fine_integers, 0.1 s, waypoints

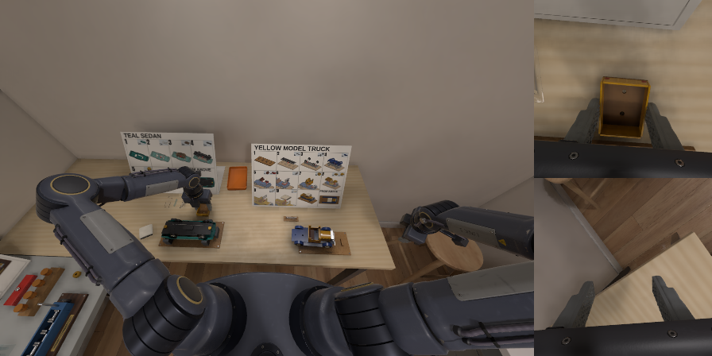R 335 -502 932, 22 -25 -94, -79 53 -32, 66. L 471 309 825, 0 0 -100, -2 -100 0, 52. Base. Camera 48 2 1582, 63 2 -78, 3 -100 0
33463,-50245,93210,-13986,26771,-4943,6639,47100,30878,82474,-31384,242,-3,5173,0,0,0

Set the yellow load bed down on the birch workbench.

33466,-50240,93218,-14011,26743,-4884,6639,46909,30247,87417,-31428,222,117,4217,-31,-7,2
